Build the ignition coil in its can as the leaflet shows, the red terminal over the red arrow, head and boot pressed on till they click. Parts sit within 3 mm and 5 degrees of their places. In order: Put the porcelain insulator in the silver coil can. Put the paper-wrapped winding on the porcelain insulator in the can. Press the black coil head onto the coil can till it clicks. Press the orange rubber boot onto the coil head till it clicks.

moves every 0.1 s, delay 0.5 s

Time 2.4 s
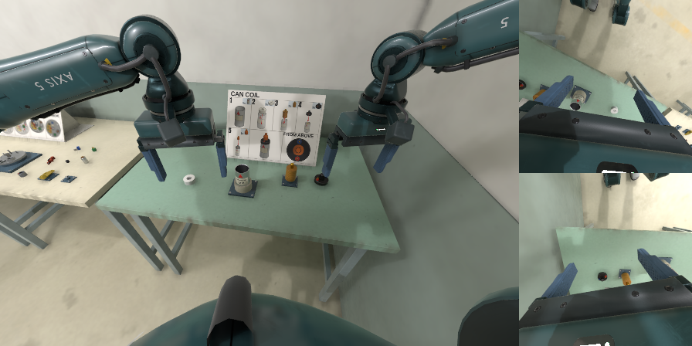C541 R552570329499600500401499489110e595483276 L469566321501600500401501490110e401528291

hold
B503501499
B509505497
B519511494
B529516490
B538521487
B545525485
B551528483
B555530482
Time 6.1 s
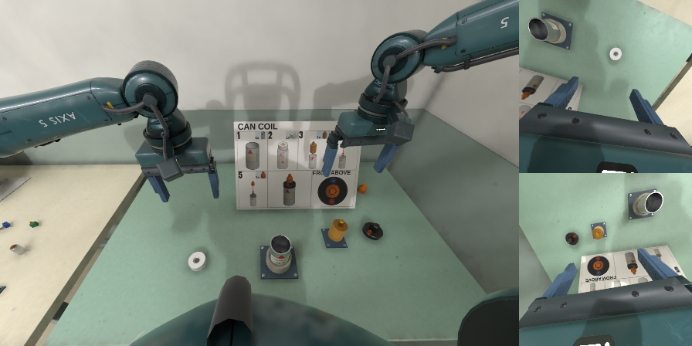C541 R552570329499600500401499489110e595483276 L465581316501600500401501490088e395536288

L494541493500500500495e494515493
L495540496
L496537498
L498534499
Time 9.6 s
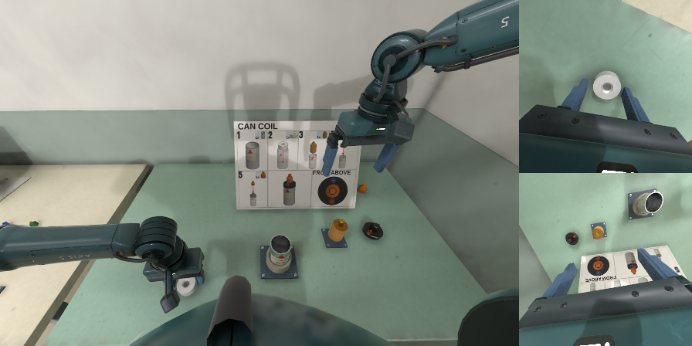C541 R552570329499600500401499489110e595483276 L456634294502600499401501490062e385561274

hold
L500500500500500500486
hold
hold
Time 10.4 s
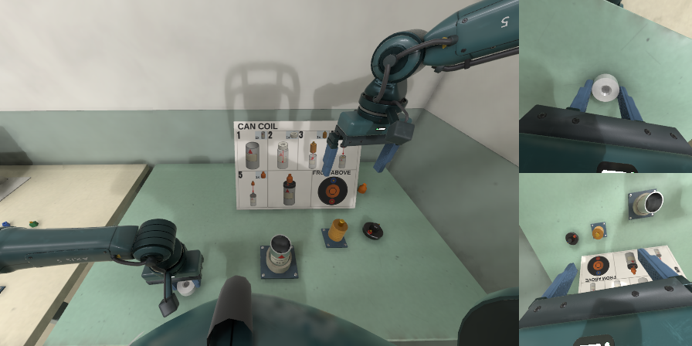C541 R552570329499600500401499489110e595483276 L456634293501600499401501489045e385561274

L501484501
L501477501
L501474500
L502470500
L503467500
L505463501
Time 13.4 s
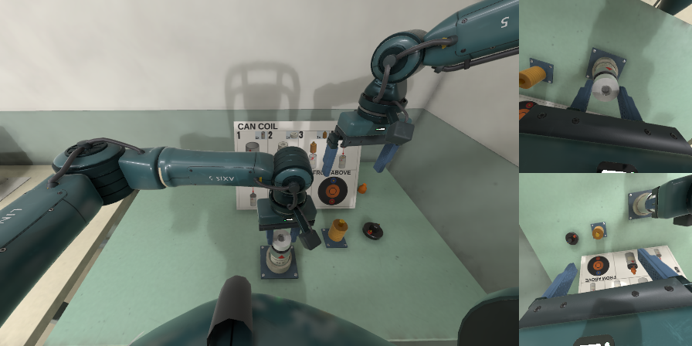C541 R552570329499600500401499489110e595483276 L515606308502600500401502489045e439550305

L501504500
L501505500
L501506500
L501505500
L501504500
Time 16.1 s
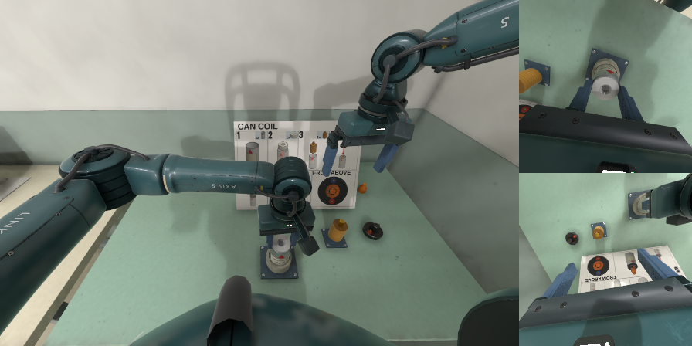C541 R552570329499600500401499489110e595483276 L516611308502600500401501489057e440553304

L499484498500501500500
L498476498
L495473498500501500500
L485476494500501500500
L474481490500502500500
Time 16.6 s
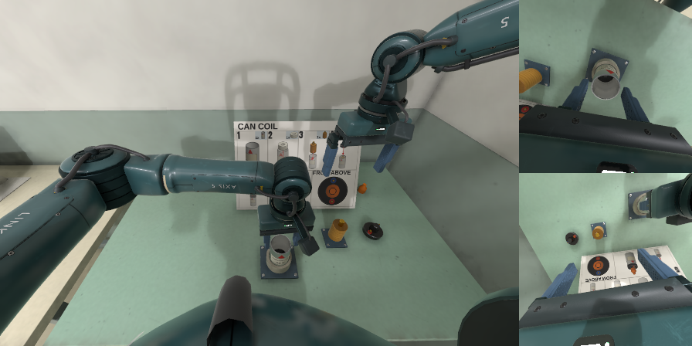C541 R552570329499600500401499489110e595483276 L516610308502600499401501489060e440552305

L465486487
L459489486
L457492485500501500500
L457493484499502501500
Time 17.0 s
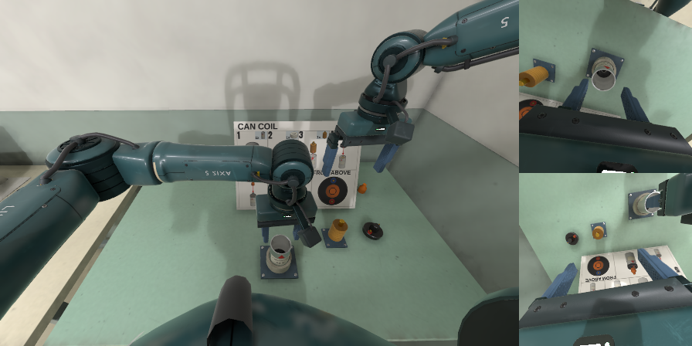C541 R552570329499600500401499489110e595483276 L513600306502600500400502491060e436547305

L457493484499502501500
L458493486
L460494486500502500500
L462496487
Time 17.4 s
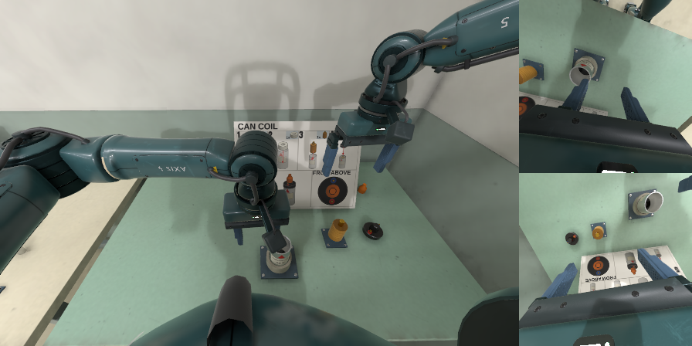C541 R552570329499600500401499489110e595483276 L499595302502600500400502492060e425545303

L466496488
L471496489499501501500
L477496490
L482496492500501500500
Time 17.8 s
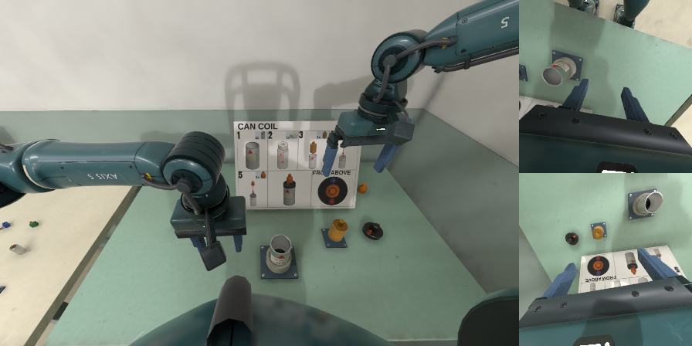C541 R552570329499600500401499489110e595483276 L481592295502600500400502495060e407544296

L490497495500501500500
hold
hold
hold
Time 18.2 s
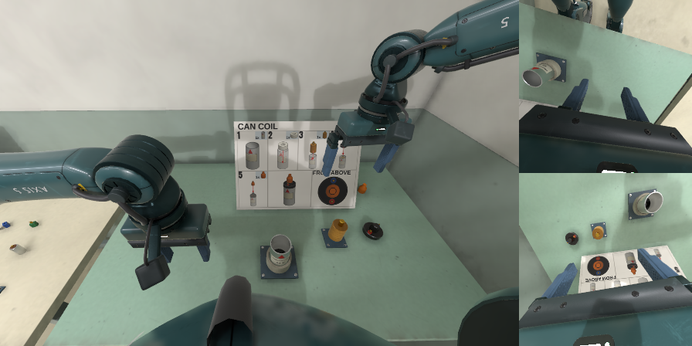C541 R552570329499600500401499489110e596483276 L466590289502600500400502497060e391543284

hold
R502499500
R506498501501502500500
R512496502502504500500
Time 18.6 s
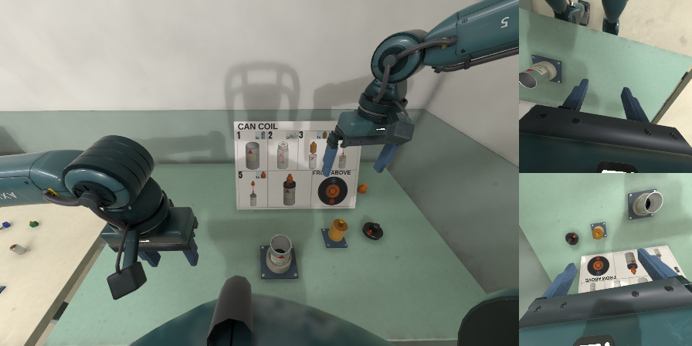C541 R552570329499600500401499489110e595483276 L464589288502600500400502498060e388543281

R519494502502505500500
R525493501502507500500
R531492501503509500500
R535492499503510500500
R539493497503511500500
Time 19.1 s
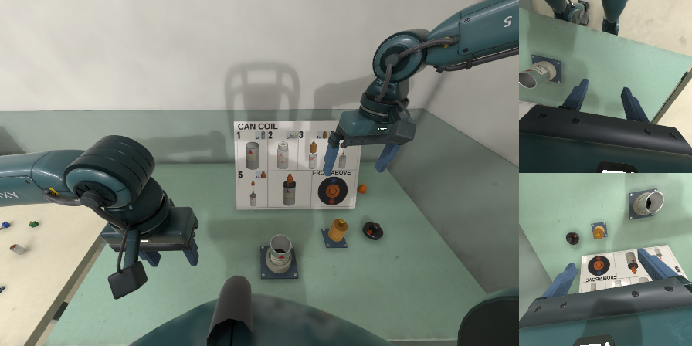C541 R554569329499600500400499491110e597483274 L464589288502600500400502498060e388543282

R541495495503512501500
R543497492503513502500
R541501489502513503500e527519471
R539506487501513504500e528525472
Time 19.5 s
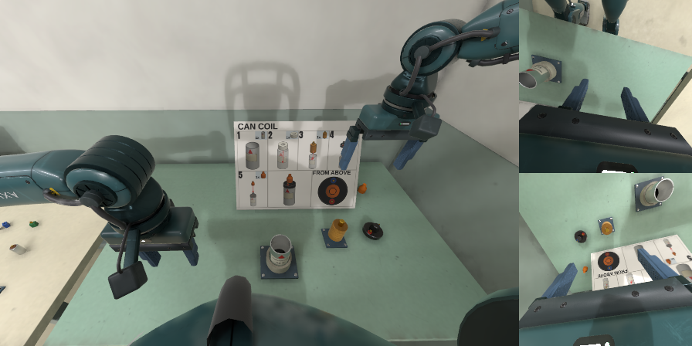C541 R563567330499600504400499500110e602484269 L464589288502600500400502498060e388543282

R535512486500512505500e527530474
R529517485499511506500e526534477
R522522485498509506500e524537481
R514526487498507507500e522541486
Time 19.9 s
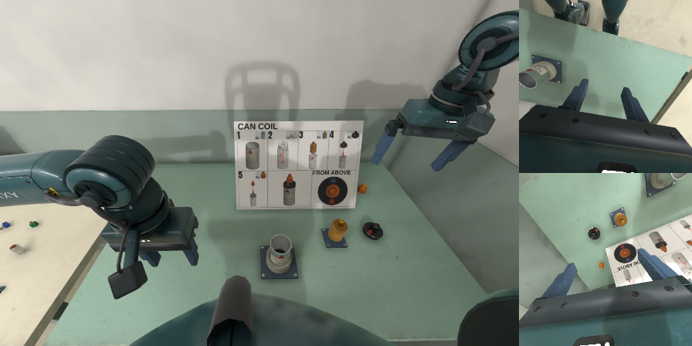C541 R582564327497600509402496519110e615491254 L464589288502600500400502498060e388543282

R505530489497505507500e519544492
R497531492496502507500e516545499
R489531495496500506500e513546505
R481529499496498505500e509543513
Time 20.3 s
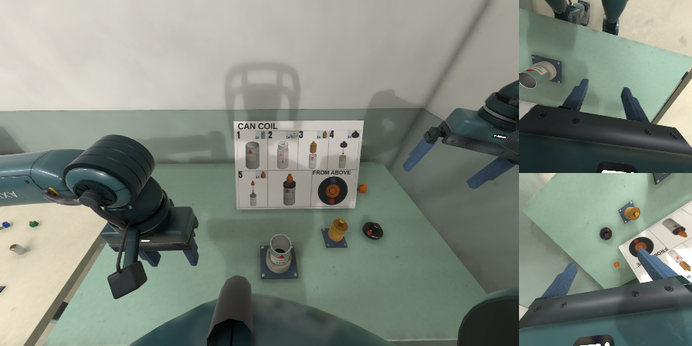C541 R595569322491599510407488534110e624501246 L464589288502600499400502498060e388542282

R475528502496495504500e506541518
R471525504497493503500e503538523
R469520506498491501500
R467517506498490500500
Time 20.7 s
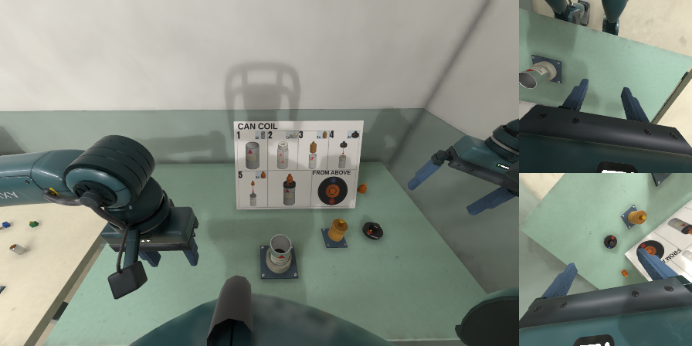C541 R597582317480598506411479541110e634524243 L464589288502600499400502498060e388542282

R467513507499490498500e493525532
R468509508500489497500e491511534
R470505509501489495500e490505533
R473503509502489494500e489504531
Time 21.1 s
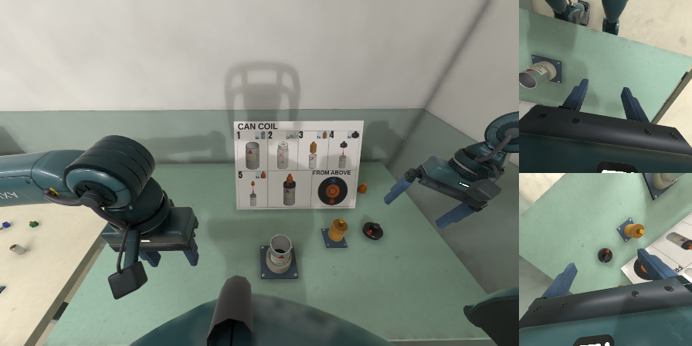C541 R587594318474597500410476535110e635540253 L464589288502600500400502498060e388543282

R477502508502490493500e488503529
R481500507503491493500e488499526
R484499507503492493500e489496523
R486498506503493494500e489496520
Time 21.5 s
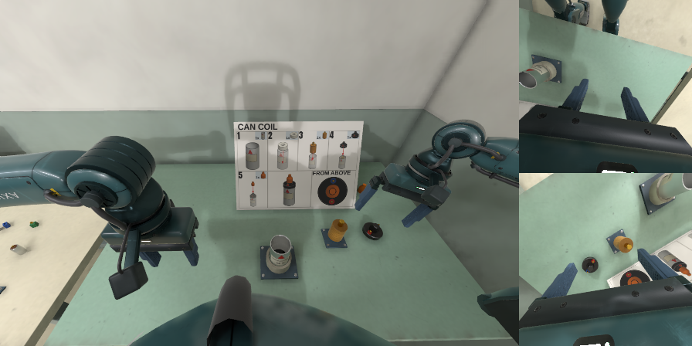C541 R575599321477597495405479523110e632547263 L464589288502600500400502498060e388543282

R490498505502494494500e491496516
R492498504502496495500e493493513
R494498504502497496500
R496498502
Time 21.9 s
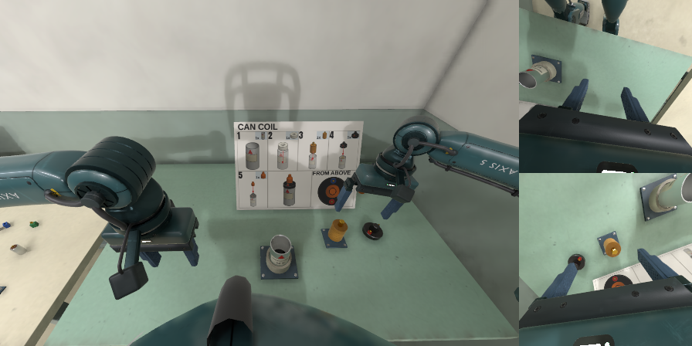C541 R564600324488599495401488508110e627548276 L464589288502600500400502498060e388543282

R499499501501499499500
R500500500
hold
hold
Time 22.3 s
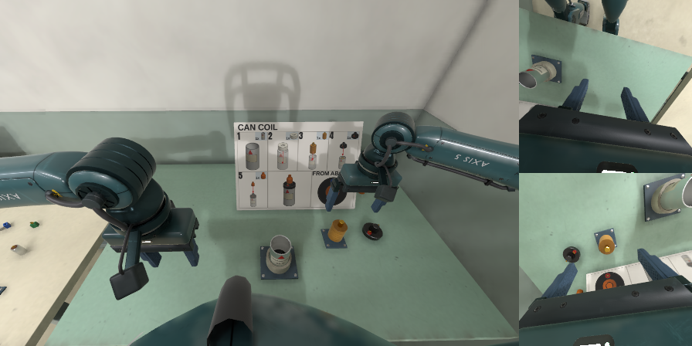C541 R559599326497600499400497499110e622545284 L464589288502600499400502498060e388543282

hold
R500503500500500500476
R500506500500500500463
R500510500
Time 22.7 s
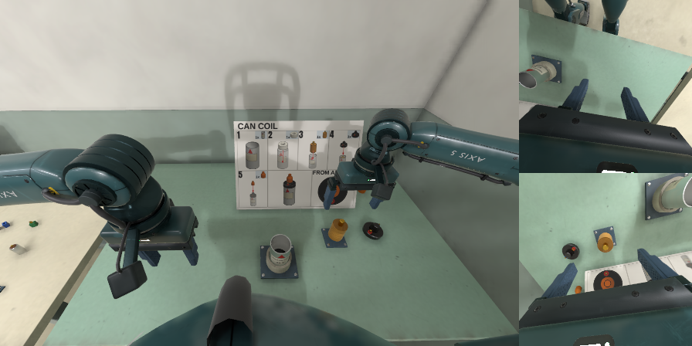C541 R559598327499600500400499497110e622545285 L464589288502600500400502498060e388542282

R500512500500500500460
R500514500
R501515500500500500465
R501516499
R501516500500500500469
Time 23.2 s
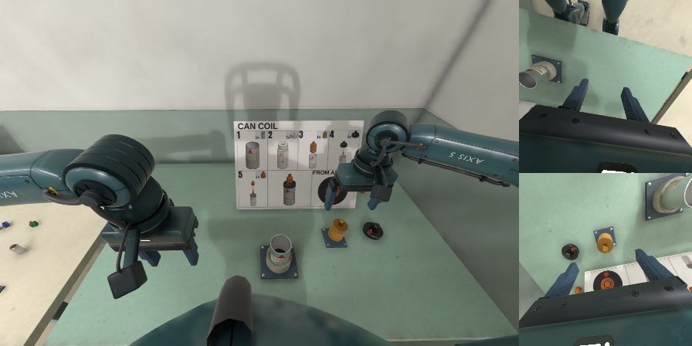C541 R559600327499600500400499497094e622546285 L464589288502600500400502498060e388542282

R500516499
R499516499500500501484
R499515499
R500514500500500500500
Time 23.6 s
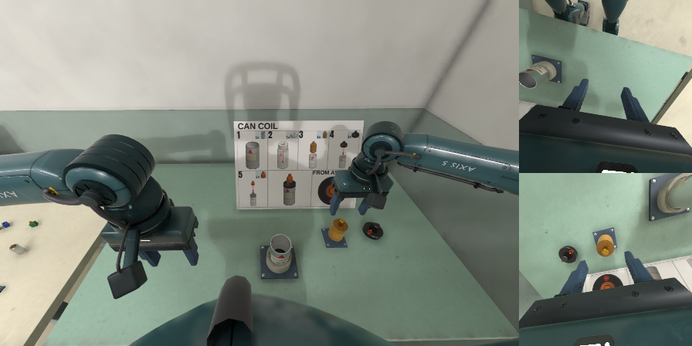C541 R559605327499600500400499497063e622547284 L464589288502600500400502498060e388542282

R500511500
R500508500
R500504500
hold
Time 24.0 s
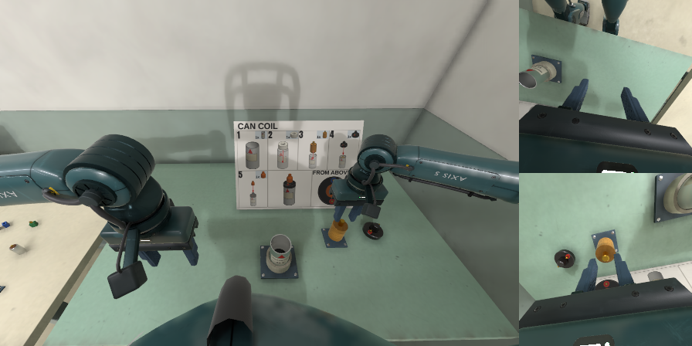C541 R559612326499600500400499497029e621550284 L464589288502600500400502498060e388542282

hold
hold
R500499500500500500494
R501499500500500500480
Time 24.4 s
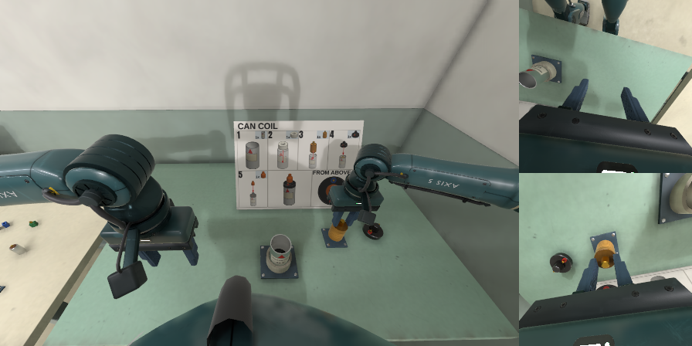C541 R559617326499600499400499497029e621551284 L464589288502600500400502498060e388542282

hold
hold
hold
hold
R500500500500500500495
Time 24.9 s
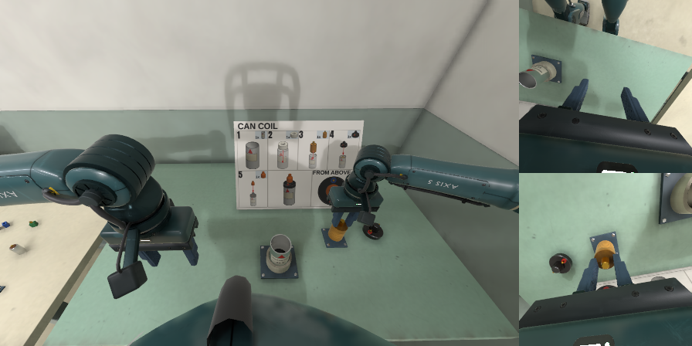C541 R559617326499600500400499497024e621551284 L464589288502600500400502498060e388542282

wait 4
R500493500
R500486500
R500479500
R500474500
R499471500
R499470500
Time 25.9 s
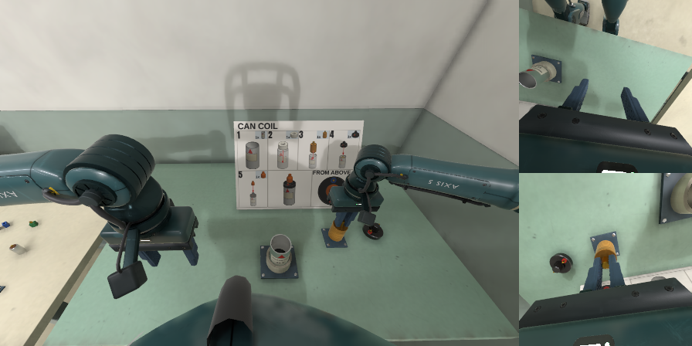C541 R559617326499600500400499497014e621551284 L464589288502600500400502498060e388542282

R499468498e500487501
R498465498
R494464497
R487466495
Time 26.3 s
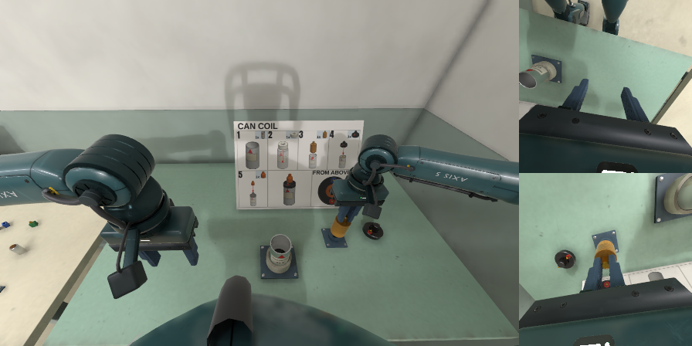C541 R559608326499600499400499497014e622548284 L464589288502600500400502498060e388542282

R478471492
R471478488
R467486486
R466492485
